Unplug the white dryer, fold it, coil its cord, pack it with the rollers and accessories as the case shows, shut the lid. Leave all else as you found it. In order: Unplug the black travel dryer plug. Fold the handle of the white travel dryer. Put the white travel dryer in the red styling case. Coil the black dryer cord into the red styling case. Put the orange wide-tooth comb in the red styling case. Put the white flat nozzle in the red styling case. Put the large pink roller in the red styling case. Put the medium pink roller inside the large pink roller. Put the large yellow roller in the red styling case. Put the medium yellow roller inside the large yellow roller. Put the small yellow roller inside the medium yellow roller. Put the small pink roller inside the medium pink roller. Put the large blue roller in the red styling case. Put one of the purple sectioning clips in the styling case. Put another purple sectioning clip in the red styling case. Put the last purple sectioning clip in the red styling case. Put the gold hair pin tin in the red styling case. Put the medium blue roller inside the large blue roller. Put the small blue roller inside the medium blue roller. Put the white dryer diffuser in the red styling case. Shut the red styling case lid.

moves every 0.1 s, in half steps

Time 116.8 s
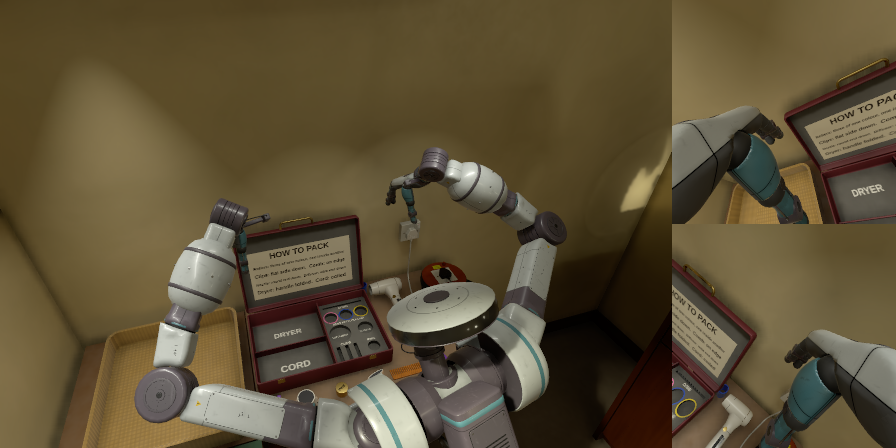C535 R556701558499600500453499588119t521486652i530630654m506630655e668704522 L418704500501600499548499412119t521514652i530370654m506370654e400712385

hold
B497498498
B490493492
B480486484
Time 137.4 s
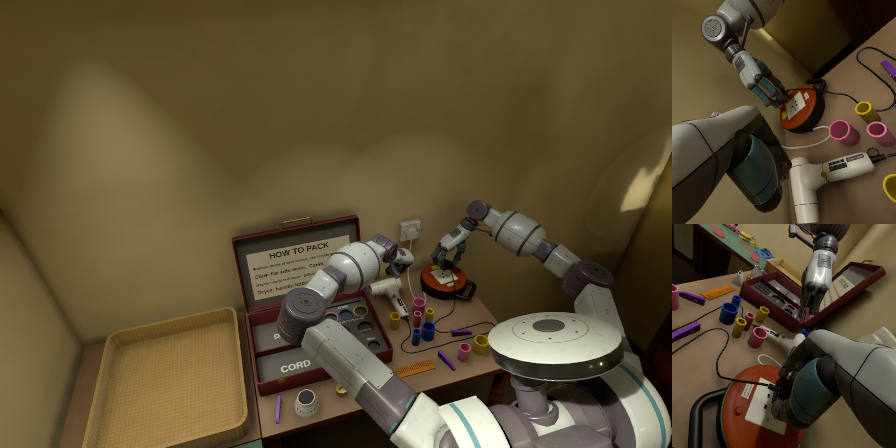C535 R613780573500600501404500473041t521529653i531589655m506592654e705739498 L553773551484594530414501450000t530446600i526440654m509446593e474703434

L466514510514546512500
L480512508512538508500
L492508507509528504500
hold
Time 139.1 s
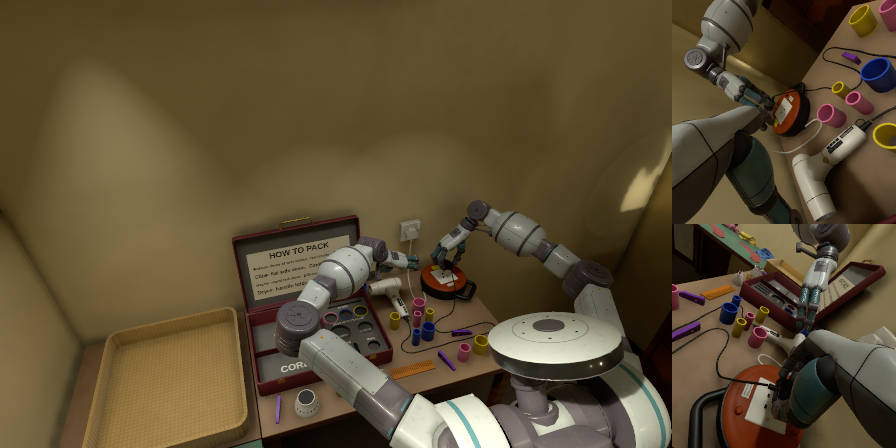C535 R613780573500600500404500473041t521529653i531589655m506592654e705740498 L549775553488591541404500473119t522543632i529341631m506341633e470714433

Lm500498499
L499502502t500497501i500502502m500502502
L499510502t500494505i500506506m500507506
L501522503t500491509i500509509m500510509
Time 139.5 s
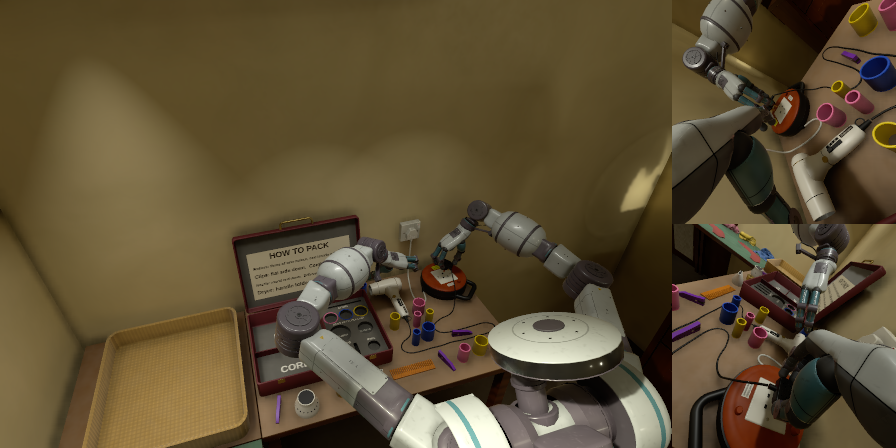C535 R613780573500600500404500473041t521529653i531589655m506592654e705740498 L549777553488591541404499473119t521540633i530344634m506344636e470714433

L503532504t500489510i500511510m500511510e504510509
L504538506t500489509i500511510m500511509e504514509
L503544508t500490506i500510508m500505504e505522512
L502548510500502500500i500505504m500505504e507520513
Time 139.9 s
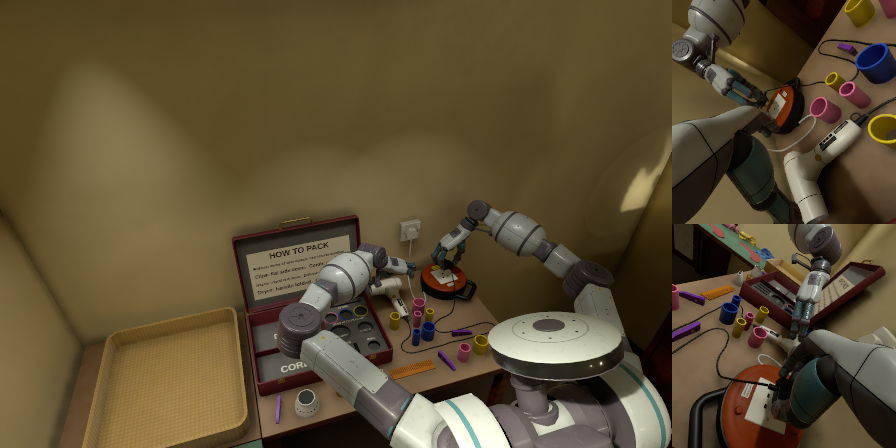C535 R613779573500600501404500473041t521529653i531589655m506592654e705739498 L550785555488591540404499473119t521527644i530357646m506355645e471718435

L500552513t500497502m500501500
L499550515t500499500i500508503m500505502
L496552516t500509495i500502501m500502501
L496548518t500505497m500502502
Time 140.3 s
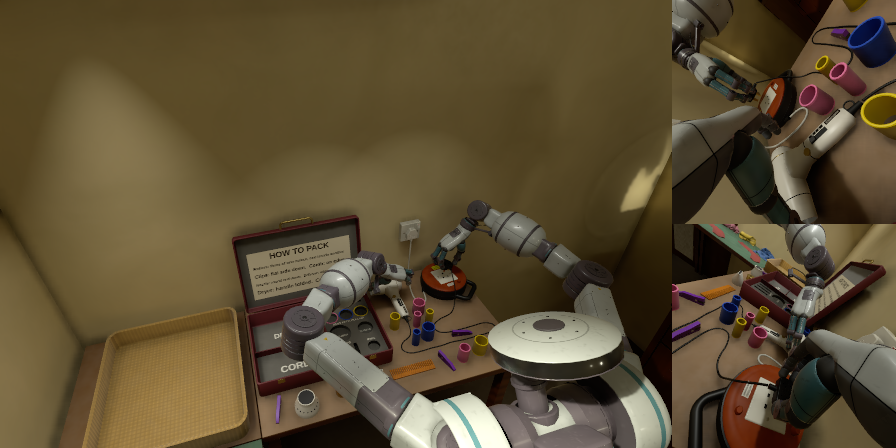C535 R613780573500600500404500473041t521529653i531589655m506592654e705739498 L549796558488591540403499474119t522529643i530361648m506358647e473724438

L495546520t499500500e511524514
L496542518t500495503
L495532515t500495503
L497522510t501487504i500509503m500505501
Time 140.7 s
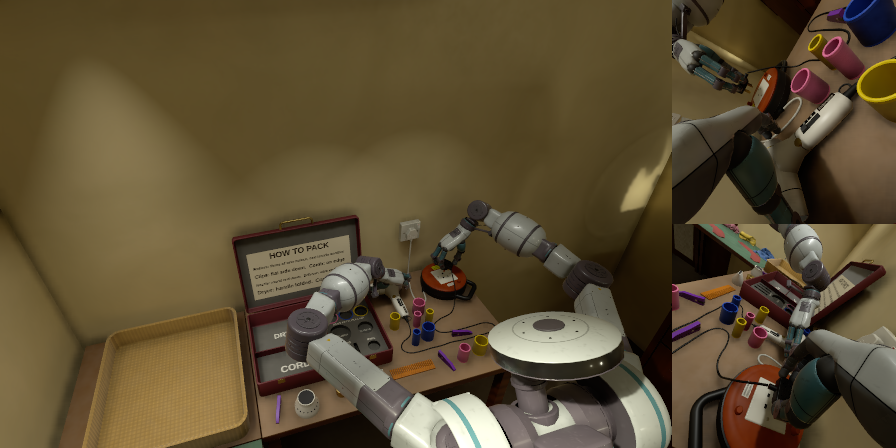C535 R613780573500600500404500473041t521529653i531589655m506592654e705739498 L548804562488591540403499474119t521526645i530360647m506359648e475729440

L504510506t500501499i500499500m500499500
L509502504t500501499i500498499m500499500
L515500505i500495498
L519500507t500501500
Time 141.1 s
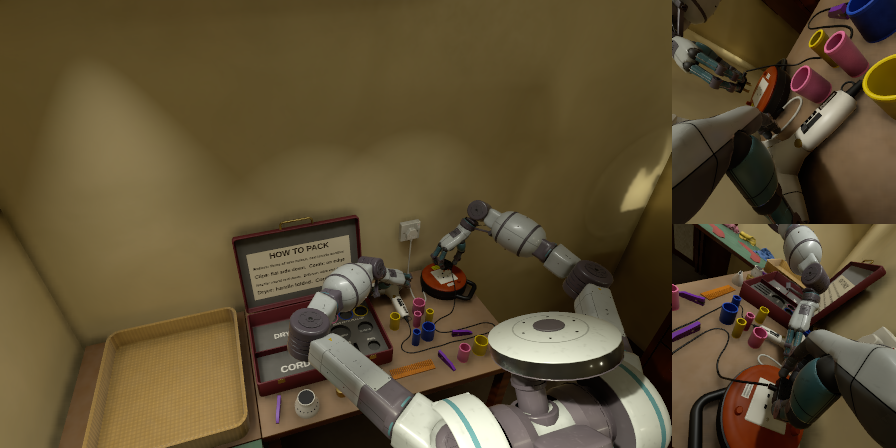C535 R613780573500600500404500473041t521529653i531589655m506592654e705739498 L551805563488591541403499474119t521526645i530360647m506359648e476730442

L519500507
L516500508
L511500505e509492509
L508500502
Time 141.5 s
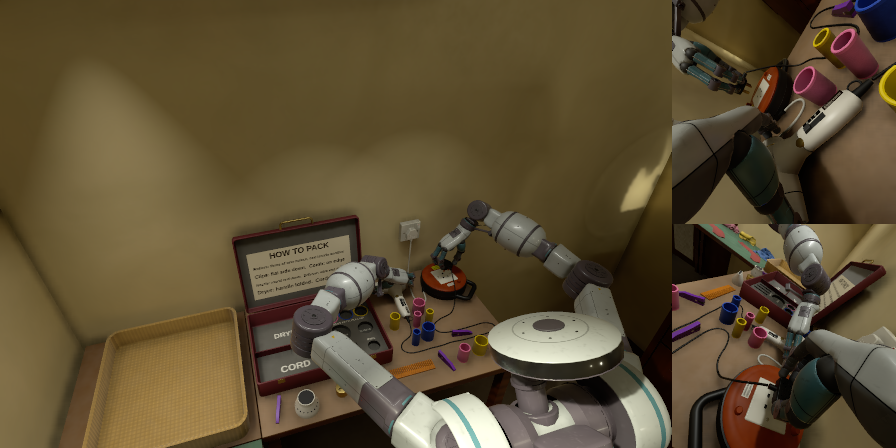C535 R613780573500600500404500473041t521529653i531589655m506592654e705739498 L554805564488591541403499474119t521525645i530359647m506359648e478730444

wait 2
Lt501499501
hold
Lt500499500
L497500501
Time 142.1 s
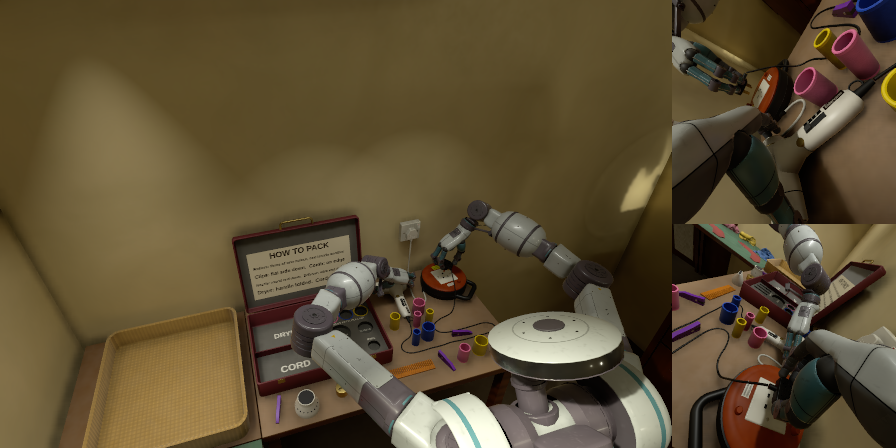C535 R613780573500600500404500473041t521529653i531589655m506592654e705739498 L554805564488591541403499474119t522525646i530359647m506359648e479729444

L492500503500502500500t499500500
L489500504500506500500
L490500506500508500500t500501500
L494500508498508499500
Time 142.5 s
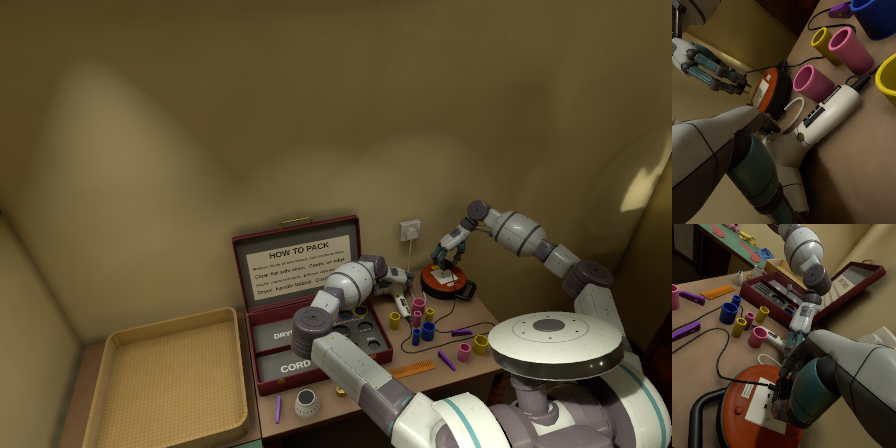C535 R613780573500600500404500473041t521529653i531589655m506592654e705739498 L552805565490591541403499477119t521525646i530359647m506359648e478731444

L496500507498508499500
L496500507500506500500
hold
hold
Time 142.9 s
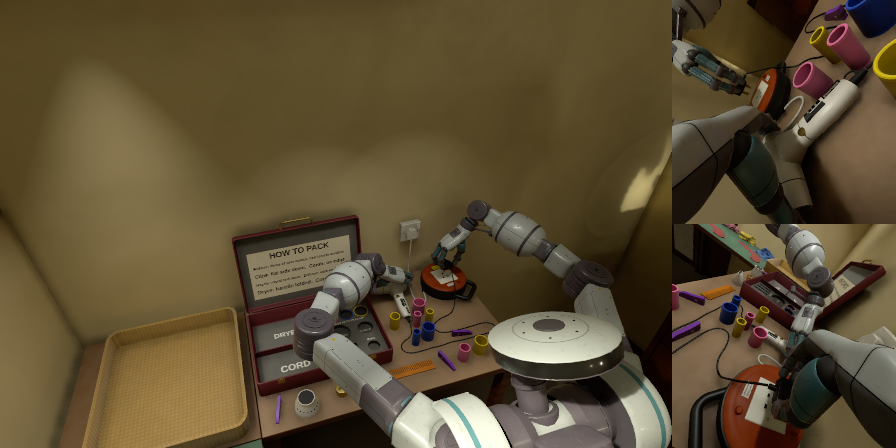C535 R613780573500600500404500473041t521529653i531589655m506592654e705739498 L552805566492591541402500482119t521525646i530359647m506359648e479734445

hold
Lt500497502i500502502m500503502
Lt500494503i500505503m500505503
Li500505503m500505503
Lt500494503i500502501m500505503
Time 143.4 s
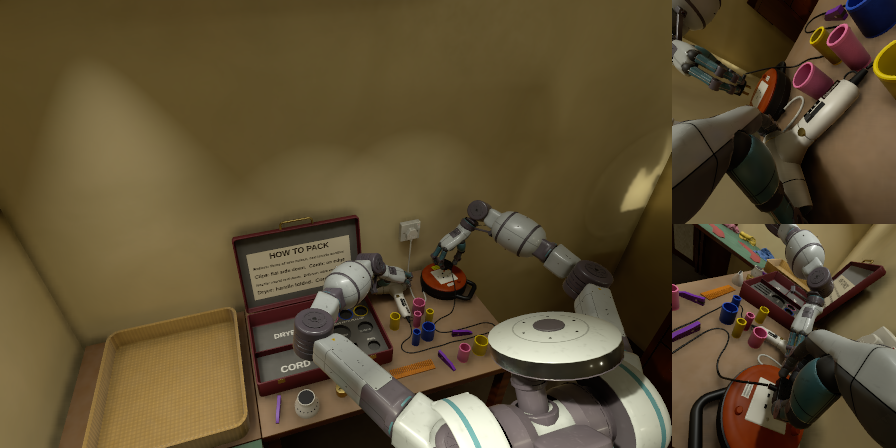C535 R613780573500600500404500473041t521529653i531589655m506592654e705739498 L552805566492591541402500481119t521521648i530362649m506363651e479734445

Lm500505503
Lt500502499m500505503
Lt500499500i500502501m500501500
Lt500481504i500514504m500507500
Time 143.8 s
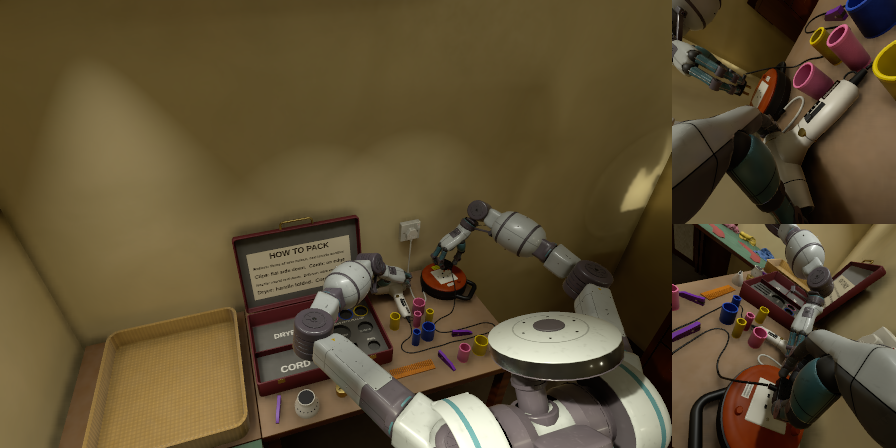C535 R613780573500600500404500473041t521529653i531589655m506592654e705739498 L552805566492591541402500481119t521521648i530362649m506367653e479734445

Lt501462506i499524506m500512500
Lt501452504i499530506m500516501
R500498500 L500498500t501455504m500516502
R502494501 L500494500m500517502
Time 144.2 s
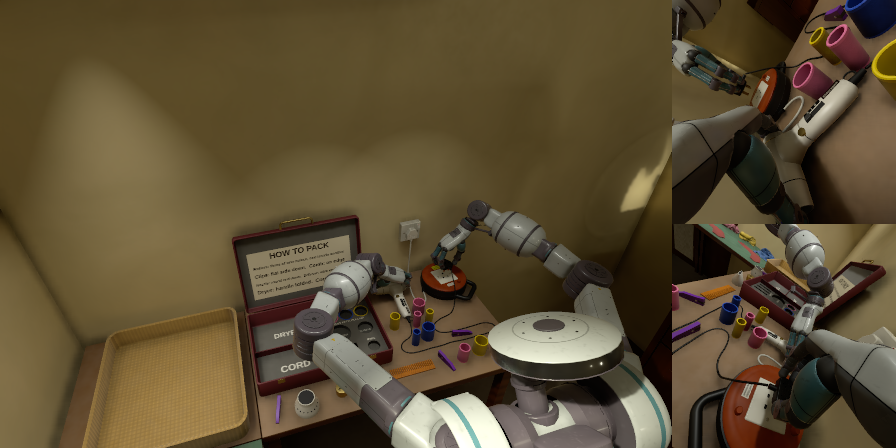C535 R613780573500600500404500473041t521529653i531589655m506592654e705739498 L551805566492591541402500482119t522514650i530366650m506367653e479734445

R502490501 L500486500
R501482498 L498476499
R502476496 L496466498
R504468497 L496456496e496474496
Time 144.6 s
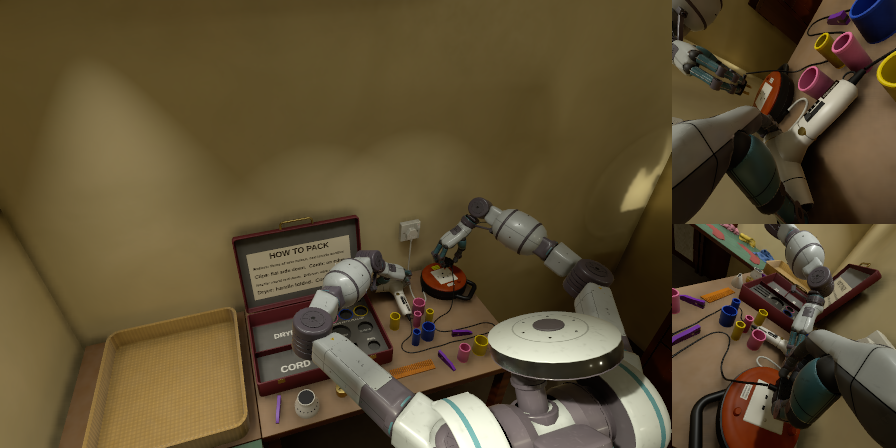C535 R613776573500600500404500473041t521529653i531589655m506592654e705738498 L551800566492591541402499481119t523513651i530364649m505365653e478732444

R504464496 L496450491t499459503i499531507m501520502e494468495
R507458490 L493444483e486468484
R509456482 L487440469e477472475
R506448470 L479434452t498461502i499534507e466466461
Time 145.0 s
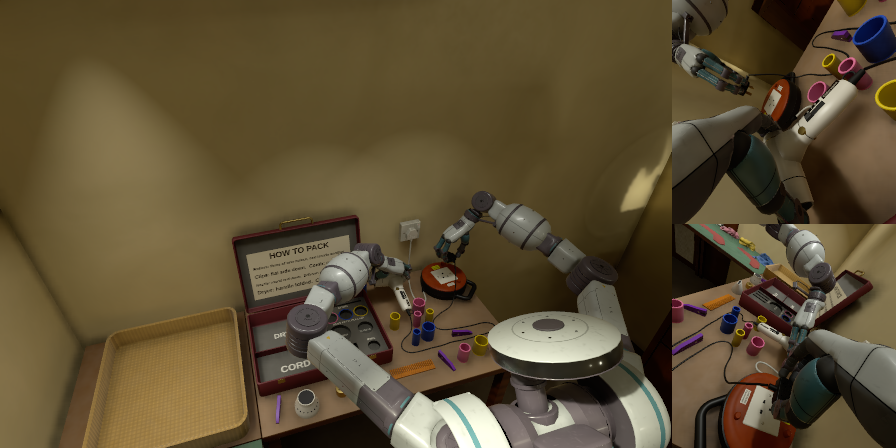C535 R615767570500600501404500473041t521529653i531589655m506592654e706735497 L548789562491591541402499481119t523512652i531362649m506364652e475726441

R502444456 L472432435e456460445
R496440440498500504500 L465432422
R492440431496502507500e539486484 L465432418
R487440433496504509500e538486483 L481434426498498499500
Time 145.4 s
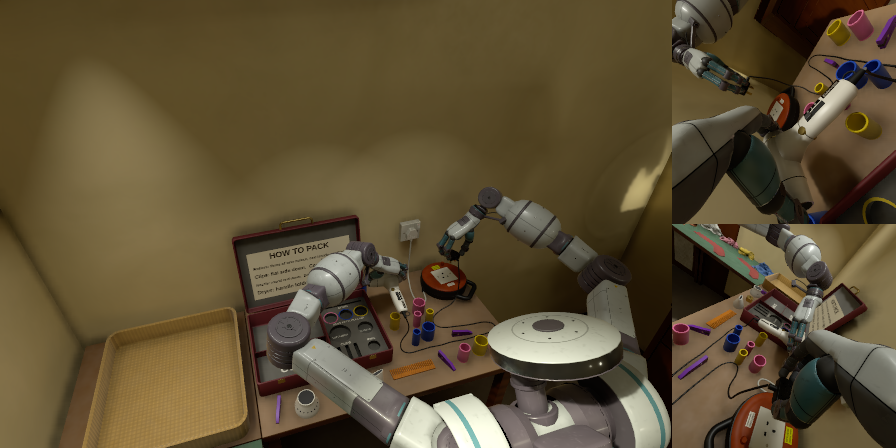C535 R613754557497600500404497474041t521529653i531589655m506592654e714731494 L541775546491590542402499481119t523511652i531362649m506364652e464718427

R484440438497504510500e529484488 L501432436
R481442444496504512500e523486489 L522430442t497462502i498535507m500523502
R479442447495504511500 L537424449
R480440450495504511500 L544418457496498498500e503452486
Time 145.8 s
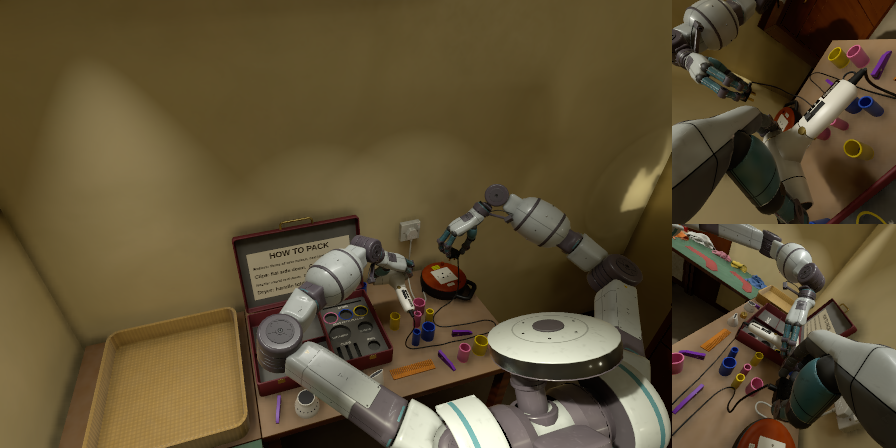C535 R608741545489599498403489477041t521529653i531589655m506592654e719728492 L546759534491590542402500480119t523511652i531362649m506364652e460710418

R486442453496504512500 L545412464e509444491
R495442457497504510500 L540408469498498499500
R505442460497502510500 L537404476
R513442464496502512500 L528398485498498499500e517454502
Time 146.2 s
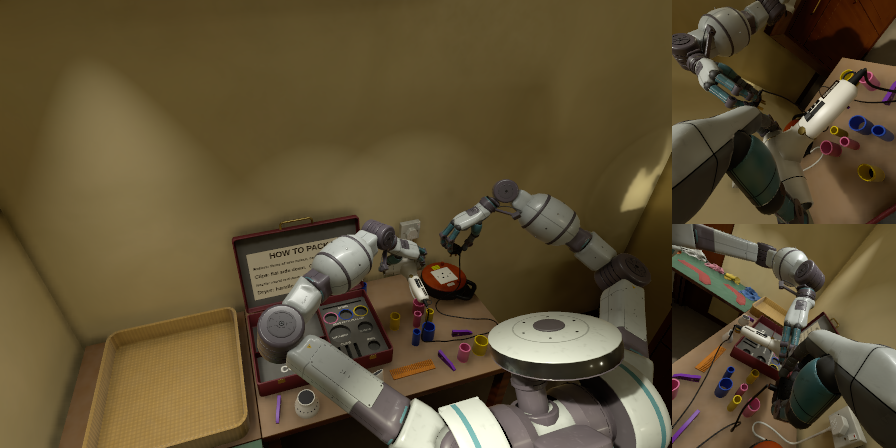C535 R607729536482598497404482480041t521529653i531589655m506592654e723725489 L554740528491591541402500479119t523511652i531362649m506364652e462700417

R525442468496504512500 L524396492t496463502m501523502e521450504
R533440470497504510500 L524392496500498500500e521468515
R539438471497504510500 L526394502e525478526
R539438471497504510500 L526396511498498499500e531474531
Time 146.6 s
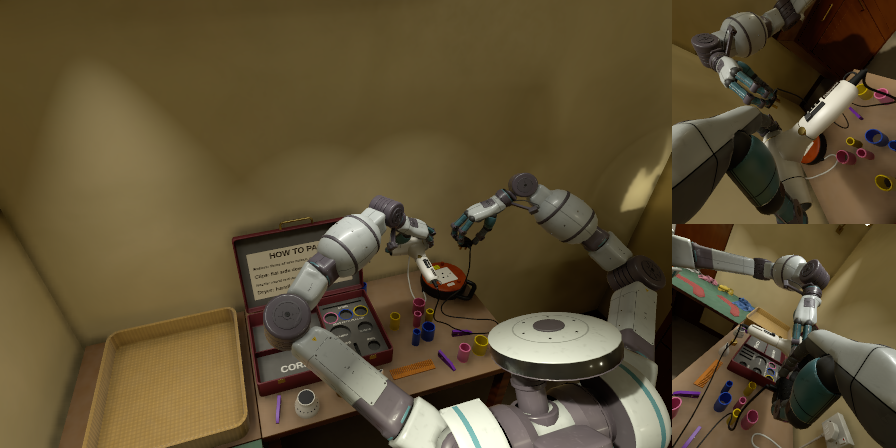C535 R614716530475597497405474483041t521529653i531589655m506592654e730724485 L559717528490591541403499478119t521511651i531362649m506364652e467692419

R539436471497504510500 L530396517498498499500e538478541
R540432469497504510500 L536398518500498500500
R538432468497504510500e530484477 L541402521500498500500e549476549
R537430467497502510500e527482478 L544404524500498500500e555472550
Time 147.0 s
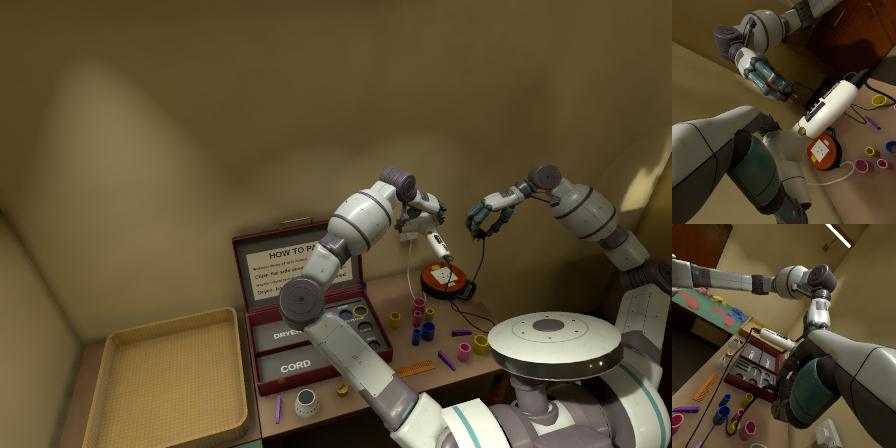C535 R621701523467594496406467487041t521529653i531589655m506592654e737721479 L567696532490591540403500476119t521511651i531362649m506364652e476687428

R534432468497502510500 L544410524
R530436471497504510500 L544412524500498500500
R530436471497504510500 L542412523e563472543
R530438472499504511500 L539414520502498501500t498464502i498536507e564472541
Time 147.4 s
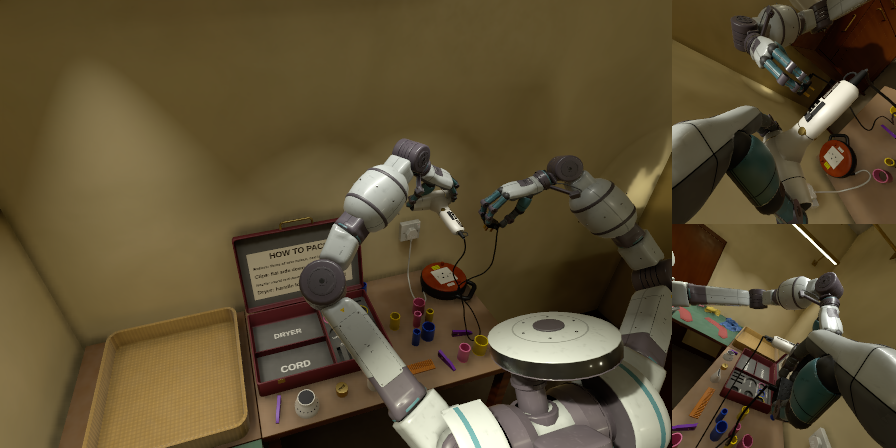C535 R628687516461592496409460489041t521529653i531589655m506592654e742718475 L576678537489591540403499475119t521511651i531362649m506364652e489680437

R528440476499504511500 L538414519e564468532
R530436479497504510500 L537410516500498500500e569472532
R531428482497502510500 L538410514500496500500
R530424488500502509500e501474494 L538412514
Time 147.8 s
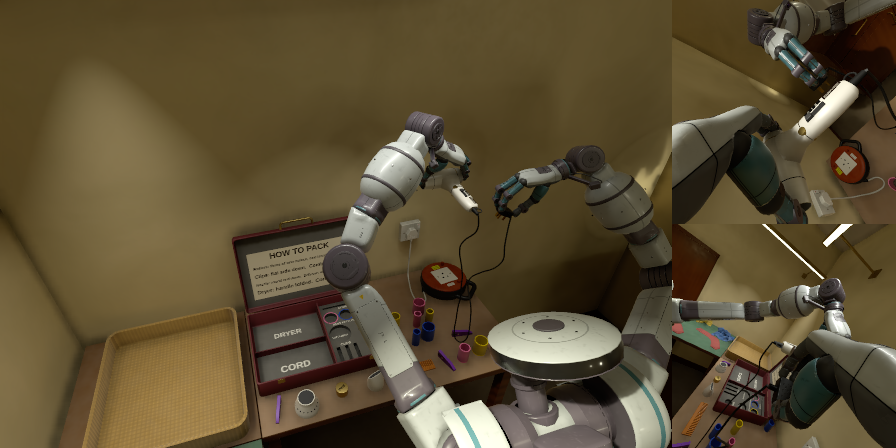C535 R634673513454589496412454492041t521529653i531589655m506592654e744715472 L584659541488591540404499474119t521511651i531362649m506364652e505673445

R528422494501502507500e497470496 L537414512e579468522
R524426496499502506500 L532428507
R517444502498502504500 L525448508
R510472503499502502500 L511472505
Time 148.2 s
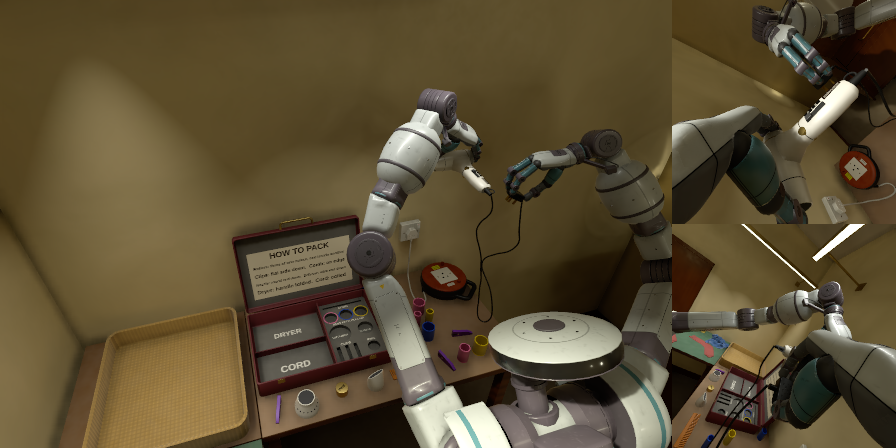C535 R638659512450587497413450494041t521529653i531589655m506592654e742710472 L590646543488591540404499473119t521511651i531362649m506364652e520666448

L502490501
hold
Lt499465502i497537507m501524502
hold
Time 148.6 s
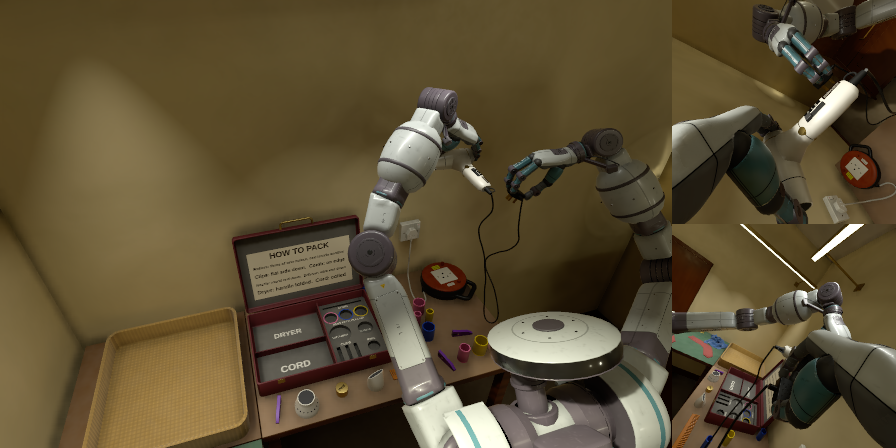C535 R638659512450587497413450494041t521529653i531589655m506592654e742709472 L590645543488591540404499473119t521511651i531362649m506364652e521665448

hold
hold
L501498498
hold
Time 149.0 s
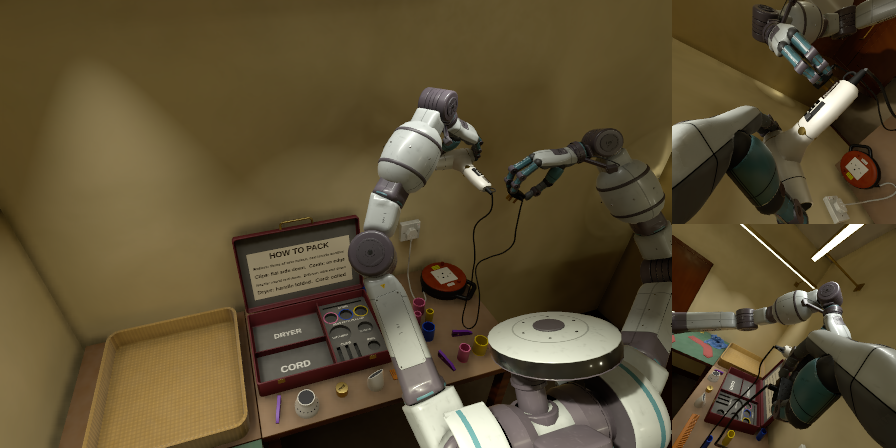C535 R638659512450587497413450494041t521529653i531589655m506592654e742709472 L590646543488591540404499473119t522511651i531362649m506364652e521665448

L501496498
hold
hold
hold
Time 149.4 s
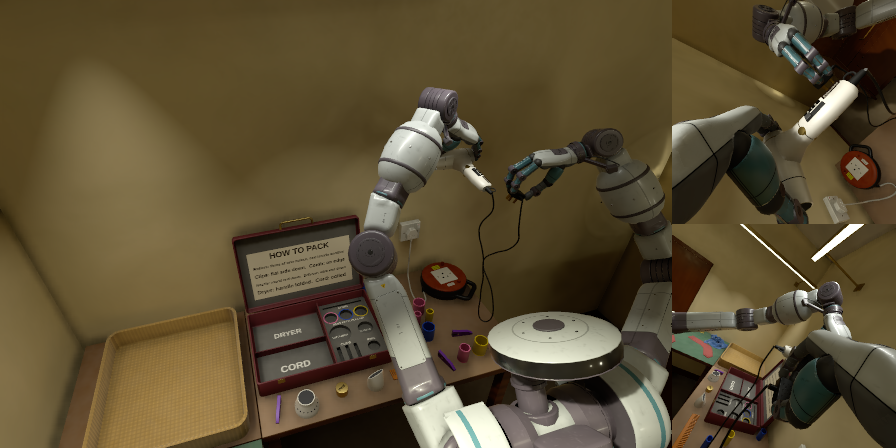C535 R638659512450587497413450494041t521529653i531589655m506592654e742709472 L590645543488591540404499473119t522511651i531362649m506364652e521665448

hold
hold
hold
Lt498466502i497538507
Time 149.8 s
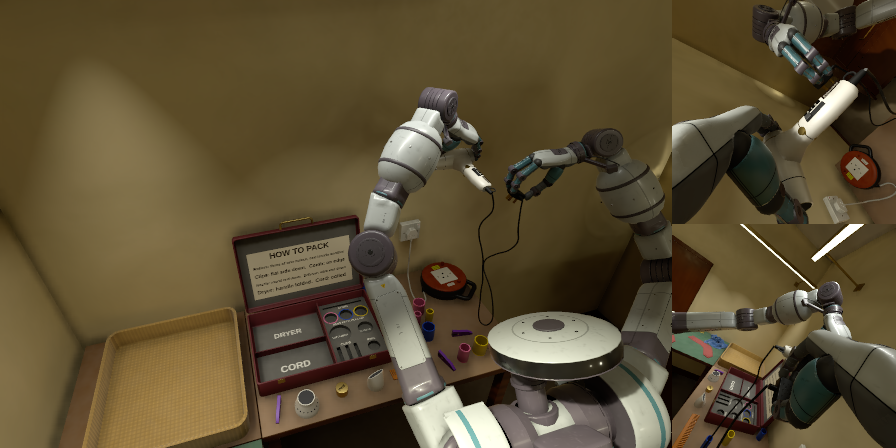C535 R638659512450587497413450494041t521529653i531589655m506592654e742709472 L590645543488591540404499473119t522511651i531362649m506364652e521665448

hold
hold
R475500492504500497500
R449502486506500496500
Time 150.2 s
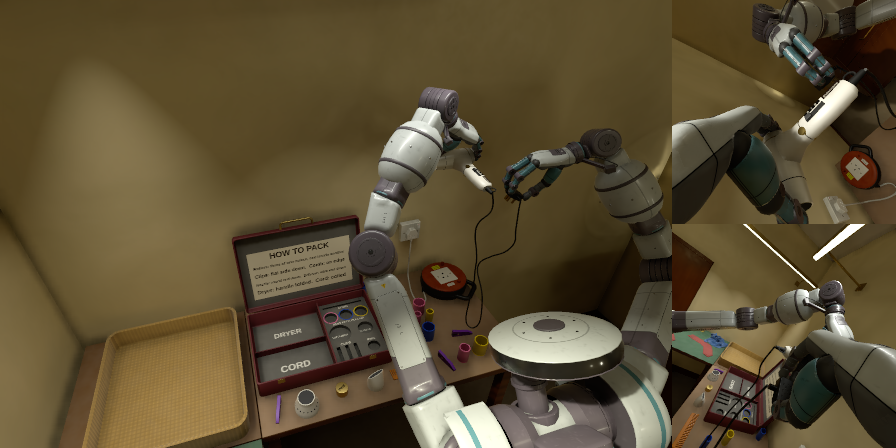C535 R635659511451587498413451493041t521529653i531589655m506592654e742709473 L591645543488591540404499473119t522511651i531362649m506364652e521665448

R436502481504502496500e481482511 L499498497
R441502479504506497500
R451502469503516499500
R457504465502526501500
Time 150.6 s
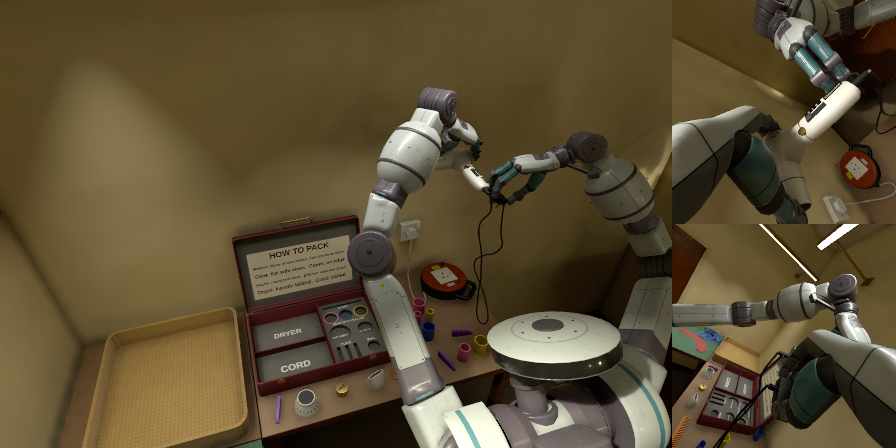C535 R623660507454588504411454500041t521529653i531589655m506592654e739706474 L590646543488591540404499474119t521511651i531363649m506364652e521665448

R459500462501534503500
R455500464501536503500 L504496497499498497500
R453502470502536501500e513470478 Lt499467502i497539507m501525502
R450502475504536502500e498470490
